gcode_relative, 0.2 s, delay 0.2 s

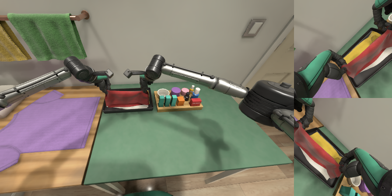R 601 -38 895, -1 0 -100, 98 18 -1, 0, tips 16 43 122, 23 57 125, 5 54 123, -10 43 56, -22 42 51. L 601 168 898, -1 1 -100, -99 17 1, 0, tips 16 -44 122, 24 -57 125, 6 -54 124, -10 -43 56, -22 -42 51. Base. Head -5 36. Camera 150 -8 1280, 71 -7 -70, -9 -100 1

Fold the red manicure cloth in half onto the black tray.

T1 G91 G1 X-1.7 Y0.2 Z-3.0
T2 G91 G1 X-7.2 Y-0.2 Z-0.4
